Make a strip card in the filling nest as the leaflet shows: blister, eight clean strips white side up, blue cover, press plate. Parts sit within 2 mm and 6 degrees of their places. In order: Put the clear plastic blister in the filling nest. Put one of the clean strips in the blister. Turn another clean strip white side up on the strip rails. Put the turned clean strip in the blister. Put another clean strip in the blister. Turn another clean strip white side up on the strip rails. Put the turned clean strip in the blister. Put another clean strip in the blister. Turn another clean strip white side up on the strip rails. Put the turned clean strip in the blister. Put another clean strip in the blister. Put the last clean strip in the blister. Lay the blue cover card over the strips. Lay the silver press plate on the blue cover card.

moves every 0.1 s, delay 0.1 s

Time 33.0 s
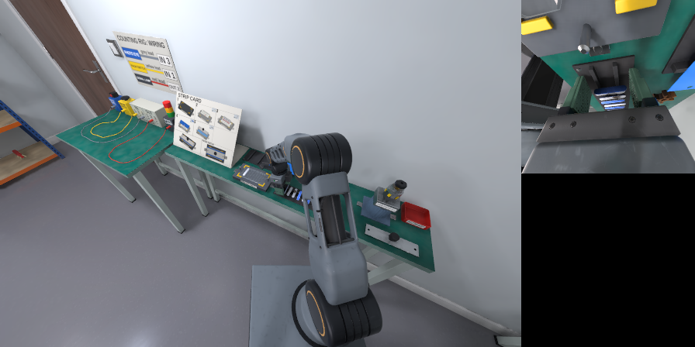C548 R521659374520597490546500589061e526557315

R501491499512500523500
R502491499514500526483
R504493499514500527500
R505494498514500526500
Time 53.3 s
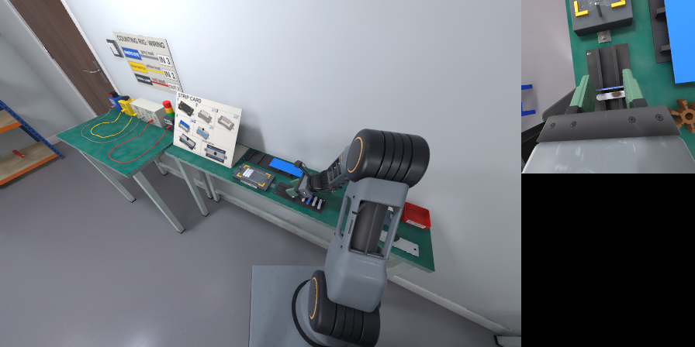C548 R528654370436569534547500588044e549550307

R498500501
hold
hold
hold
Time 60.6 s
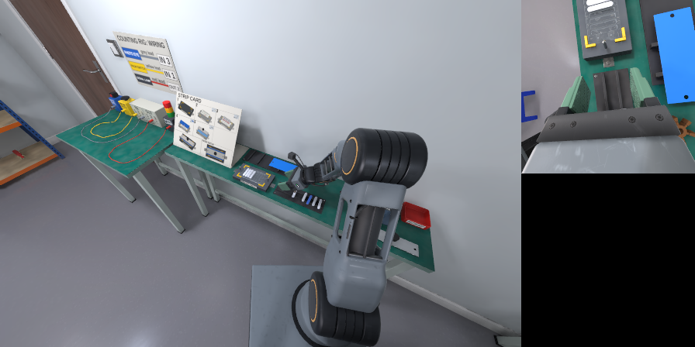C548 R523646373435567535547500588064e545547304

R538510480
R532513482
R525514486
R518513491500501500500
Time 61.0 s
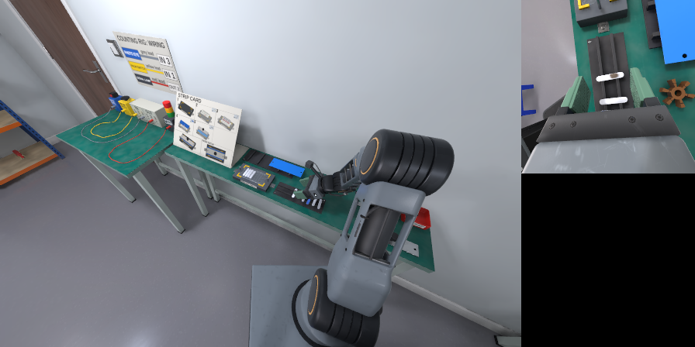C548 R538650365435567535547500588064e553547302

R509508496
R503503498
hold
hold
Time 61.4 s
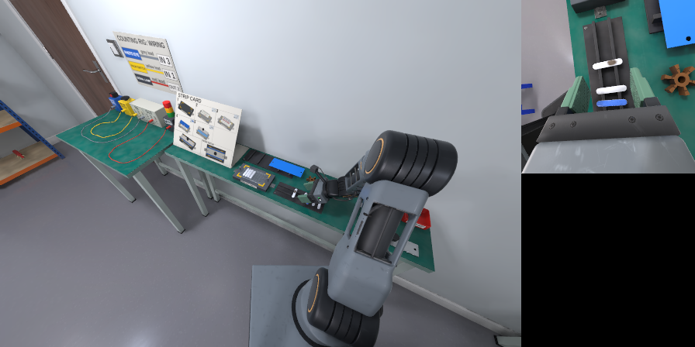C548 R542653363435567536548500588064e556549303

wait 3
R500503501
R500506501
R499508501499499500500
R499507501499499500488
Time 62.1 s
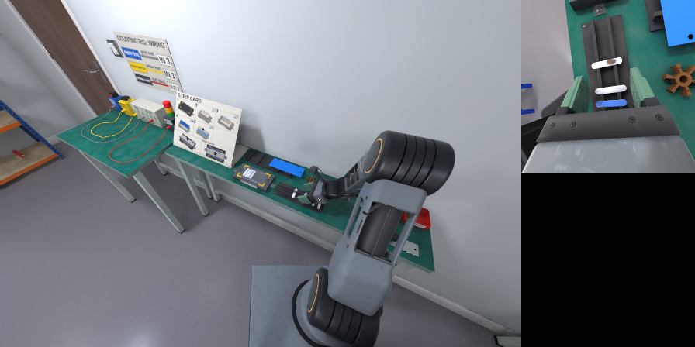C548 R541654363435567536548500588064e557549303

R500505500
R500503500
hold
R500500500
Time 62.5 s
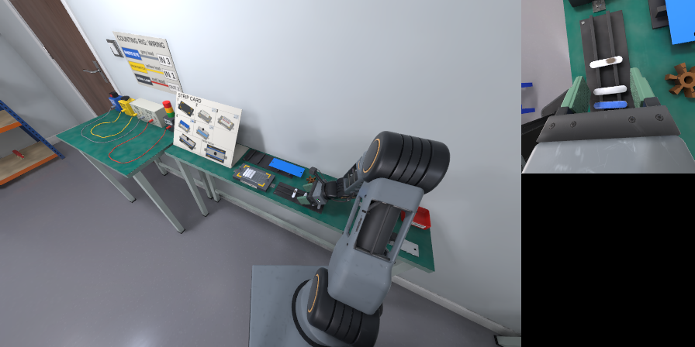C548 R541656364435567535547500588062e557551305

hold
hold
hold
R497492502
R492483504
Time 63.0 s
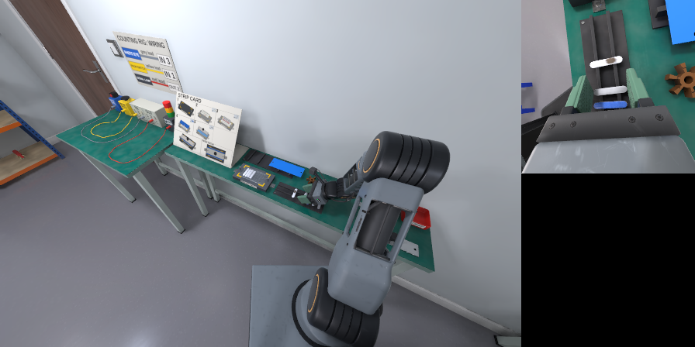C548 R541656364435568535547500588054e557551305

R481475510
R470474516
R460481521
R454491524
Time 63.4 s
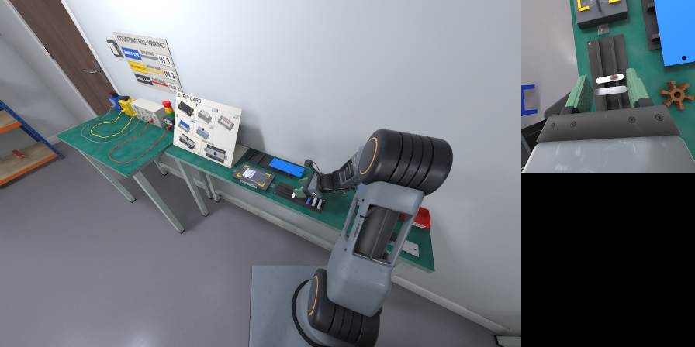C548 R534647367435568534547501588054e551547301

R451497526501499500500
R450500527
R451500526
R451500526
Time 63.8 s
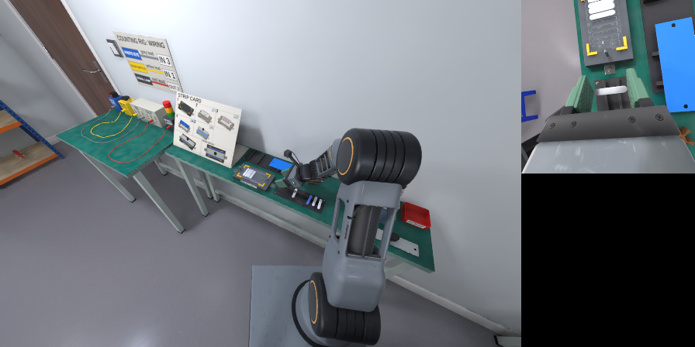C548 R514645378435568534546500589054e542548305

R452501526
R454503525
R461509521
R469514516
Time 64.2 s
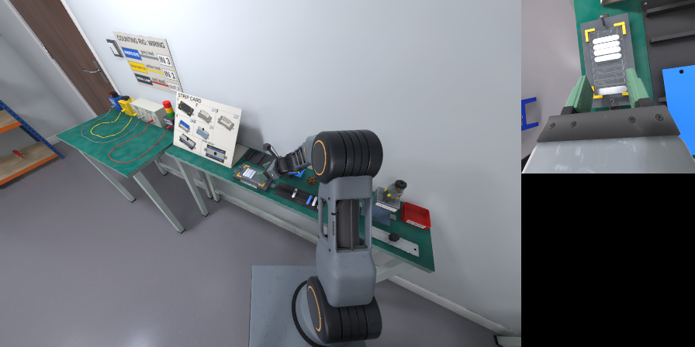C548 R494645388434568534546500589054e533553311

R480517511
R489516506
R497510503
hold
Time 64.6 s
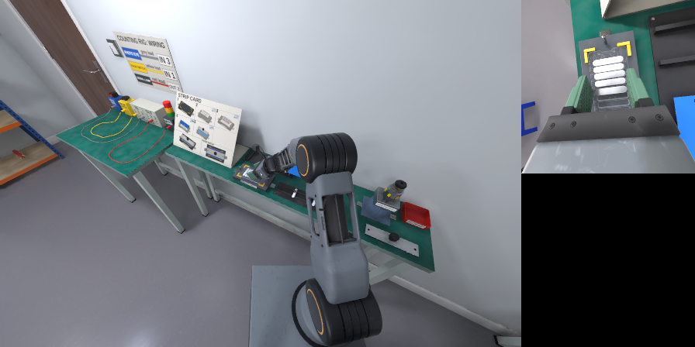C548 R484651393434567534546500589054e528559317

hold
R500500500
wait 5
R500500500500499500510
hold
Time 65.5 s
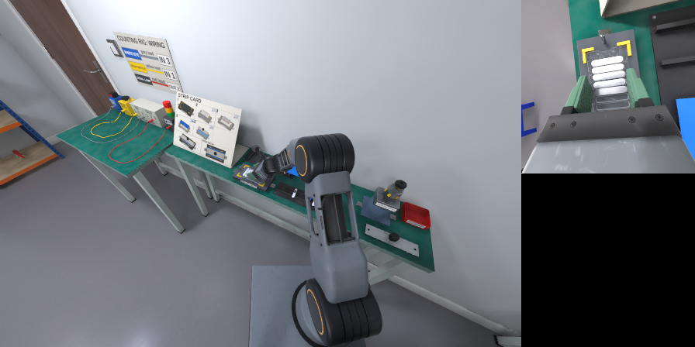C548 R484652393434567534546500589054e528559317

R500500500500500500500
hold
hold
hold
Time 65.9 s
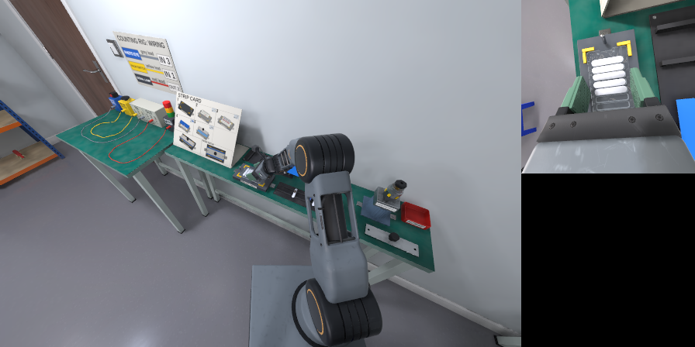C548 R484652393434567534546500589064e528559317

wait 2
R505492497501500501500
R512485494501501503500
R526483486502502505500
R538487480503502505500
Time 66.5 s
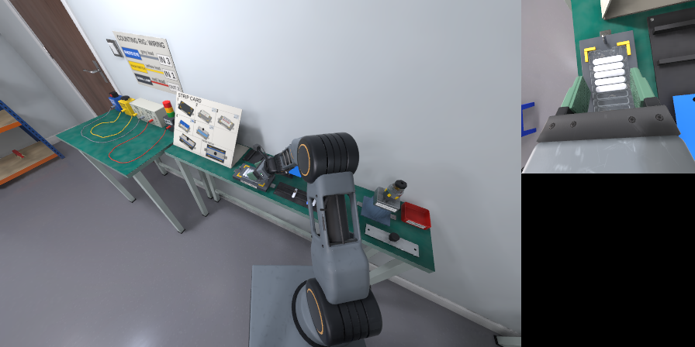C548 R486649392433566535546500589064e529557315

R546492475503501505500
R549497473503501506500
R551500473503501506500
R551500472503501505500
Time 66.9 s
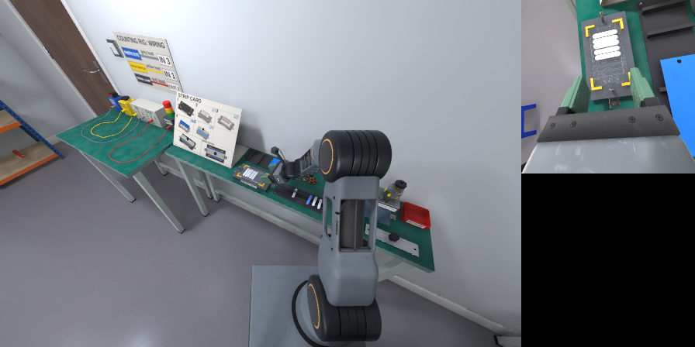C548 R504646383429559539548500588064e539551309

R550500472503501505500
R550500472502502506500
R549502474502501505500
R546504475502501504500
